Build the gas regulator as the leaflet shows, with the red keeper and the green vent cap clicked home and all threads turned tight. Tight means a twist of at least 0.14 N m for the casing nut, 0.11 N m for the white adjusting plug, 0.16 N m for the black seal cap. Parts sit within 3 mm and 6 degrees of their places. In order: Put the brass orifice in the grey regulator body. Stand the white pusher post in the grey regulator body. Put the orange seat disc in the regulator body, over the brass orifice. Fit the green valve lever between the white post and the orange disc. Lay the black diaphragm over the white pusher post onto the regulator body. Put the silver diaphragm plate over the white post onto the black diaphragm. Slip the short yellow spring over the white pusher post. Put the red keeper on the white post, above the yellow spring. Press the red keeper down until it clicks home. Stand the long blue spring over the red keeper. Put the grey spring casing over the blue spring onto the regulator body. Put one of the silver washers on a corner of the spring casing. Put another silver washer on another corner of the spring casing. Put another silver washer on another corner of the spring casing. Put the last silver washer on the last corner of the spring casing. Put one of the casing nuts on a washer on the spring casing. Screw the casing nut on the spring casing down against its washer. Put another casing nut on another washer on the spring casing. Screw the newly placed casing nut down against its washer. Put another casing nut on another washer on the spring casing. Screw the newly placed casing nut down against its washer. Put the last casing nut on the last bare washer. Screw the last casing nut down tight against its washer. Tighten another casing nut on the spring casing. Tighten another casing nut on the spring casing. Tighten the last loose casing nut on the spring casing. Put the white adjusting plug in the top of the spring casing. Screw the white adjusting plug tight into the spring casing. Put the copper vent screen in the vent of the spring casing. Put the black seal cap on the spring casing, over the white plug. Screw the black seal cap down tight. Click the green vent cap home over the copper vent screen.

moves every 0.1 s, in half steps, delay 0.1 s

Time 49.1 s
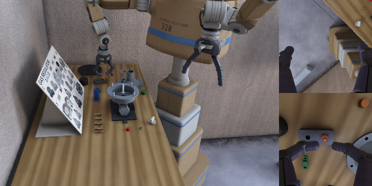C530 R456665592498599510591498542022t500481630i500519630e438563623 L566597462500600500421500562126t500575646i500426647e617518480

R501522502501502502500
R501528502
R501526502
R501514502e500514503
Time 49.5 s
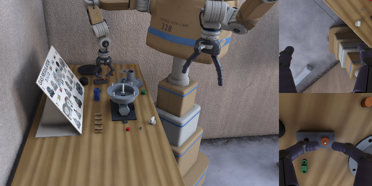C530 R456669592498599511591498541022t500481630i500519630e438566621 L566597462500600500421500562126t500575646i500426647e617518480

Re501510502
hold
hold
Rt500505500i500495500
hold
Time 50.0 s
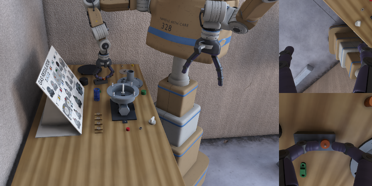C530 R456672592497599511591498541022t500481630i500519630e438568621 L566597462500600500421500562126t500575646i500426647e617517480

hold
Rt500503500i500495500
Rt500499499i500499499
Rt500501498i500496497
Ri500496497
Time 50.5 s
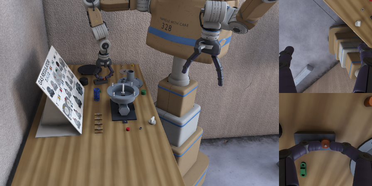C530 R456671592497599511591498541013t500485630i500515631e438568621 L566597462500600500421500562126t500575646i500426647e617517480

Rt500503499i500496498
Ri500495498
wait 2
R500490500
R497480500i500495498
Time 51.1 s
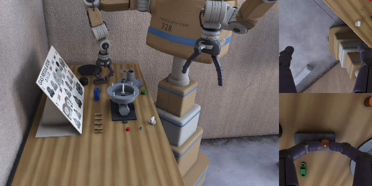C530 R456671592497599511591498541012t500485629i500514630e438568621 L566597462500600500421500562126t500575646i500426647e617517480

R497464500
R502450496500496500500
R512434480500478500500
R522426458500456500500
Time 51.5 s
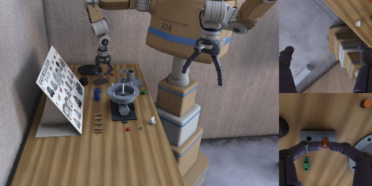C530 R456665592497599510591498542012t500485630i500513630e438564623 L566597462500600500421500562126t500575646i500426647e617517480

R531438437500436500500
R537460426503422500500e515468409
R539470420503416500500e527458396
R539472420500416500500e533458406
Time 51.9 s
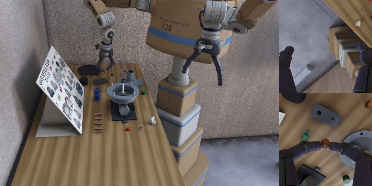C530 R461652579493599508563498577012t500485630i500513630e440556610 L566597462500600500421500562126t500575646i500426647e617517480

R541470418499414498500
R538470421499416498500
R538470421500414500500t500504498i500494498
R538470421498416501500
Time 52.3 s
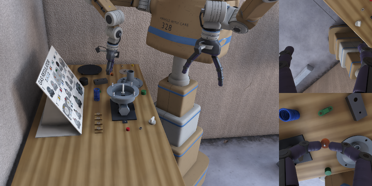C530 R469646561490599503504497600012t500485630i500513630e447549592 L566597462500600500421500562126t500575646i500426647e617517479

R538470418497414500500
R538470421499414498500
R538470421500414500500e542476457
R536470422500416500500e545476460
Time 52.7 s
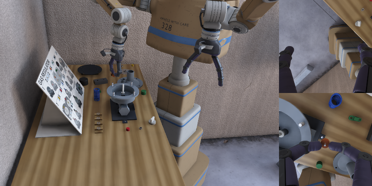C530 R477641543490599496444498583012t500485630i500513631e455545581 L566597462500600500421500562126t500575646i500426647e617517479

R537470419499414498500e540486464
R537470419497412500500e540492464
R535478421497414500500e546494461
R533494425499418498500
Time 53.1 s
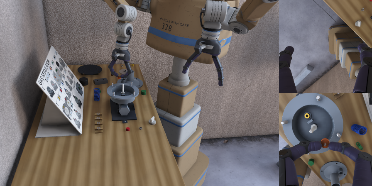C530 R485635525494599491406498533012t500485630i500513631e464541573 L566597462500600500421500562126t500575646i500426647e617517480

R527538443500436500500
R517578465497458500500
R507578484497478500500
R502556499
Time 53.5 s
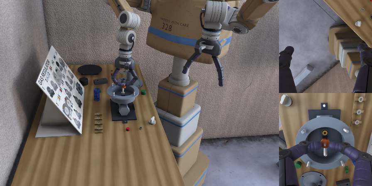C530 R491642511500599490401498486012t500485630i500513631e473546564 L566597462500600500421500562126t500575646i500426647e617517480

R500528506
hold
R500500506
hold
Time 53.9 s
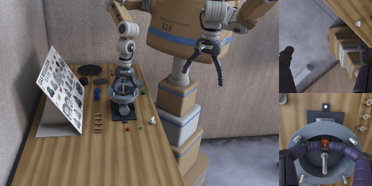C530 R491650511500599489401498483012t500485630i500513631e474551563 L566597462500600500421500562126t500575646i500426647e617517480

hold
hold
R498496504
R497496505
hold
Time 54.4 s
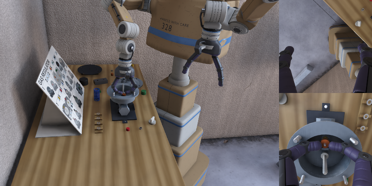C530 R491650511500599489401498483012t500485630i500513631e474551563 L566597462500600500421500562126t500575646i500426647e617517480

hold
hold
R500498503493500498500
R500500506483500496500
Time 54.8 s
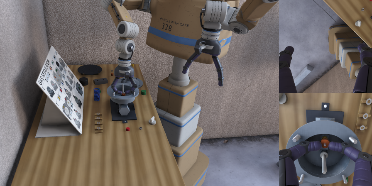C530 R491650511500599488401498483012t500485630i500513631e473551563 L566597462500600500421500562126t500575646i500426647e617517480

R498500510477498491500
R498500510471498488500
R499502508473500489500
R501506507482500494500
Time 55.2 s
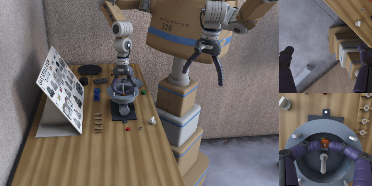C530 R491651512507595471402501483012t500485630i500513631e463552570 L566597462500600500421500562126t500575646i500426647e617517480

R501508504492500496500
R501508502495500497500
hold
R501500504
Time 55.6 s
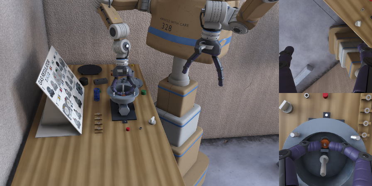C530 R491652512509593465402503483012t500485630i500513631e459555574 L566597462500600500421500562126t500575646i500426647e617517480

hold
hold
hold
Rt500503499i500495497
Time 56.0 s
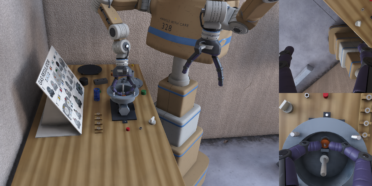C530 R491653512509593464402503482012t500485630i500513631e458556574 L566597462500600500421500562126t500575646i500426647e617517480

Rt500501500i500499500
Rt500499500i500501500
Rt500496500i500504500
Rt500494500i500507500
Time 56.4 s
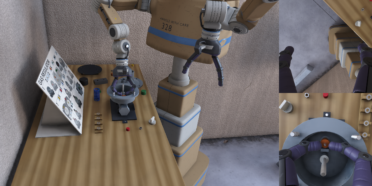C530 R491653512509593464402503482013t500484630i500514631e458556574 L566597462500600500421500562126t500575646i500426647e617517480

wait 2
Ri500503500
R498496501i500503500
hold
R500492500i500504501
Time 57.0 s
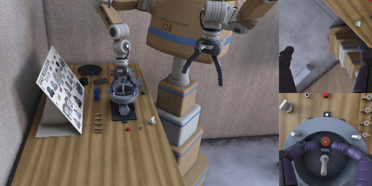C530 R491653512509593464402503482023t500479630i500518630e458555574 L566597462500600500421500562126t500575646i500426647e617517480

R503476503
R504452507
R502420521500502500500i500501500
R497404537503512500500i500499500
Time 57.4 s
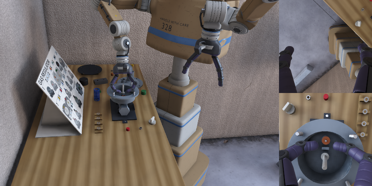C530 R491647512509593464402503482026t500479630i500522631e458552575 L566597462500600500421500562126t500575646i500426647e617517480

R485428550506542500500
R473466554510570499500e508464506
R466492550512584498500i500499500e516480491
R465506545512588498500
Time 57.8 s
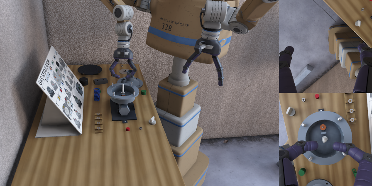C530 R488633522499594466401503511026t500479630i500521631e457540580 L566597462500600500421500562126t500575646i500426647e617517480

R465512545512588495500
R465514545510588494500
R465512545510586494500
R465512545509584492500
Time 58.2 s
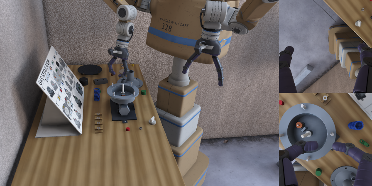C530 R480636531485597480428503569025t500479630i500520630e459541578 L566597462500600500421500562126t500575646i500426647e617517480

R462514545506586492500
R462514545504588492500
R463512547502586490500e480506522
R462512545501584489500e481498527
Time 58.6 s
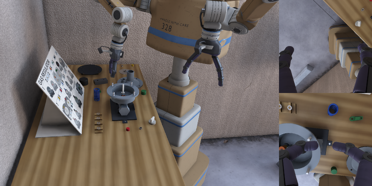C530 R472639541483599496485502599025t500479630i500520630e455545581 L566597462500600500421500562126t500575646i500426647e617517480

R462512545499584490500e471504540
R462512545497584490500
R462514548497588490500
R462520548495588491500
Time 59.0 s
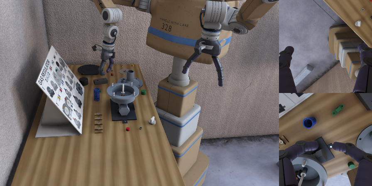C530 R464643551492600503546501589025t500479630i500520630e449546590 L566597462500600500421500562126t500575646i500426647e617517480

R463544547494584492500
R467570541492576494500
R479592528495550497500
R490602516497524500500
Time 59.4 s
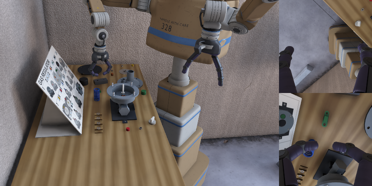C530 R456652560500600502589499545025t500479630i500520630e442555603 L566597462500600500421500562126t500575646i500426647e617517480

R498582504498508501500
R503554500
R503524500
hold
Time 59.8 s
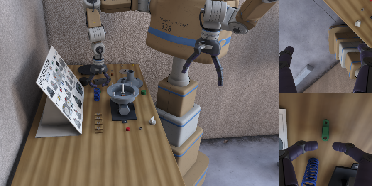C530 R454671562500600501594499534025t500479630i500520630e442567602 L566597462500600500421500562126t500575646i500426647e617517480

hold
hold
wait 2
R504496499
hold
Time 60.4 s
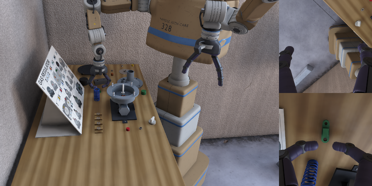C530 R454671562500600500594500534025t500479630i500520630e442568602 L566597462500600500421500562126t500575646i500426647e617517480

hold
R501500502
R501516502498502501500
R498530501
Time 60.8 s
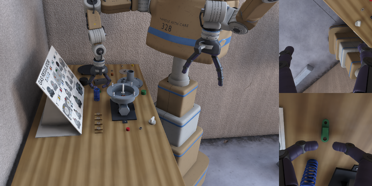C530 R454672561500600500594500534025t500479630i500520630e442568602 L566597462500600500421500562126t500575646i500426647e617517480

R498530501
R501522502
R501510502
hold
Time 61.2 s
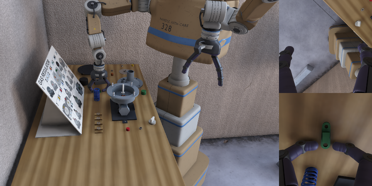C530 R454678561500600500594500534025t500479630i500520630e443572601 L566597462500600500421500562126t500575646i500426647e617517480

hold
hold
Rt500504501i500496501
hold
Ri500496501
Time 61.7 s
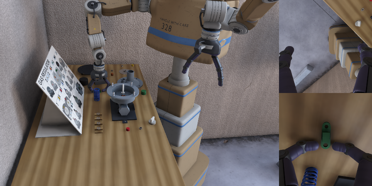C530 R454678561500600500594500534021t500481630i500519630e443572601 L566597462500600500421500562126t500575646i500426647e617517480

Rt500503500i500495500
R503500503t500503500
Rt500503500i500495500
Rt500499500i500499500
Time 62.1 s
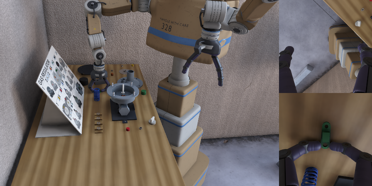C530 R454678561500600500594500534014t500484630i500515630e443572601 L566597462500600500421500562126t500575646i500426647e617517480

Rt500501499i500496498
hold
Rt500503499i500495498
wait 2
R500478503
R500454500500498500500
R503420495500490500500
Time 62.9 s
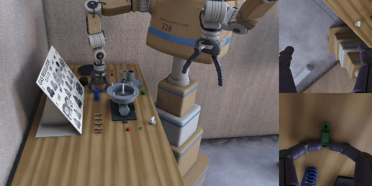C530 R454677562500600500594500534012t500484629i500513630e442571602 L566597462500600500421500562126t500575646i500426647e617517480

R509394489500478500500t500504498i500494498e496432501
R520396478500452500500t500505498e506428485
R531414466502428499500i500493497
R536444459502418499500t500506497i500491496
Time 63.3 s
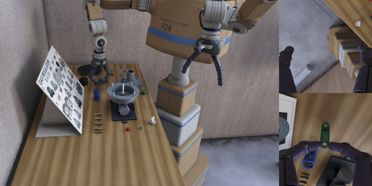C530 R456658559499600499586501551012t500484630i500513630e442558602 L566597462500600500421500562126t500575646i500426647e617517480

R536462459500414500500t500507497i500490495
R537470461500414500500t500507496i500489494
R539472462500416500500
R537472461500414500500t500509495i500487493
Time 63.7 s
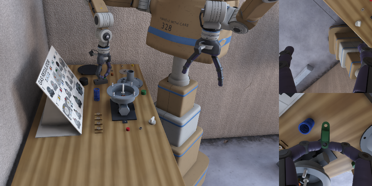C530 R463648550500600499539500592012t500485630i500513631e446551593 L566597462500600500421500562126t500575646i500426647e617517479

R537472461500414500500e535472452
R537472461500414500500e538468455
R536472462500416500500
R537472461500412500500
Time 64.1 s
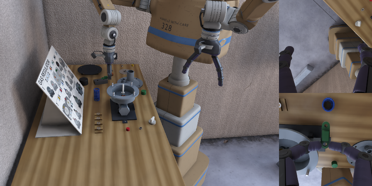C530 R471643541500600500476500597012t500485630i500513631e453545584 L566597462500600500421500562126t500575646i500426647e617517480

R536472462499414498500
R536472462499414498500
R536472462500414500500
R537472461498414501500
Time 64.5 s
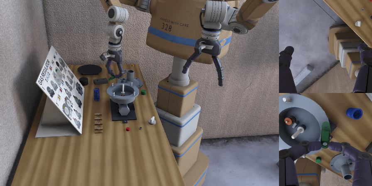C530 R479637531501600500422501563012t500485630i500513631e461540576 L566597462500600500421500562126t500575646i500426647e617517480

R537474461497414500500
R534490463499418498500
R529512470500428500500
R519530482500454500500
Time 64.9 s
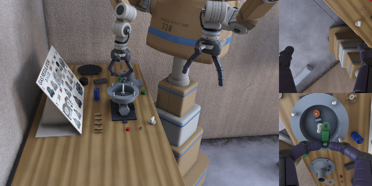C530 R487633522501600500400501505012t500485630i500513631e471536569 L566597462500600500421500562126t500575646i500426647e617517480

R506538495499482498500
R500524503
R498508504498498501500
R501498504
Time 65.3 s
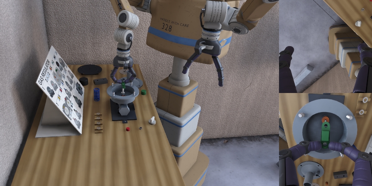C530 R489640519501600500401501483012t500485630i500513631e474540565 L566597462500600500421500562126t500575646i500426647e617517480

hold
hold
hold
R497498505
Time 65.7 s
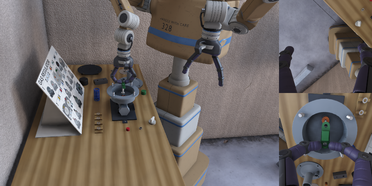C530 R489640520500600500402500483012t500485630i500513631e475540565 L566597462500600500421500562126t500575646i500426647e617517480

hold
R500498506
hold
hold
hold
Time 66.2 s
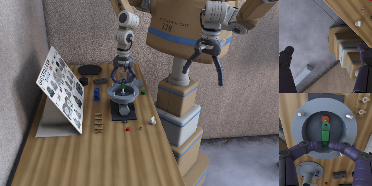C530 R489640520500600500402500483012t500485630i500513631e474540565 L566597462500600500421500562126t500575646i500426647e617517480

R498498504497502500500
R501500504493502498500
R501502504490500498500
R501502504489500499500
R501502504489500499500
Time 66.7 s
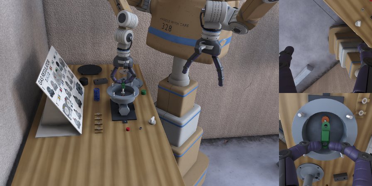C530 R489640520501600496401500483012t500485630i500513631e472540567 L566597462500600500421500562126t500575646i500426647e617517480

R501504504490500501500
R503508503492500499500
R501510504
R500510503
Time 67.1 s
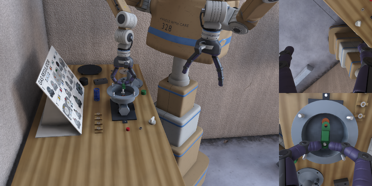C530 R489642520501599490401499483012t500485630i500513631e469540569 L566597462500600500421500562126t500575646i500426647e617517480

R500510503
R500508503
R500508503
R500508503
